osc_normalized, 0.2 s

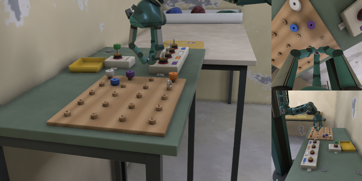R 372 86 86, 0 0 -100, -77 -64 0, 10, tips 0 -13 152, 12 7 152, -11 6 152. Base. Camera -68 785 292, 54 -77 -34, -83 -56 -4

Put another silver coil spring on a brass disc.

[0.078, -0.254, 0.073, 0.005, -0.005, -0.034, 1.00, 0.000, 0.000, 0.000, 0.000, 0.000, 0.000, 0.000, 0.000, 0.000, 0.000, 0.000, 0.000]
